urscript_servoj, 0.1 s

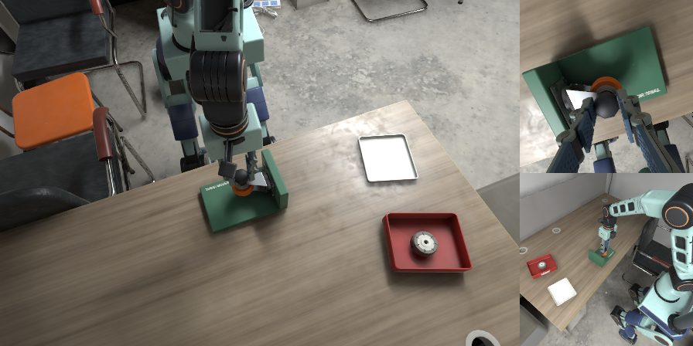R joints -37 27 -44 110 23 52 162, 477 13 101, 0 0 -100, 0 -100 0, 30. Torso joints 235. Base. Camera 798 1 693, -47 8 -88, 25 97 -5
servoj([-0.6499, 0.4663, -0.7663, 1.9214, 0.4067, 0.9121, 2.8228])
rq_move(200)
set_torso([0.235])
set_base([0.000, 0.000, 0.0000])

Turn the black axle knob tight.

servoj([-0.6482, 0.4663, -0.7636, 1.9230, 0.4060, 0.9093, 2.8165])
rq_move(181)
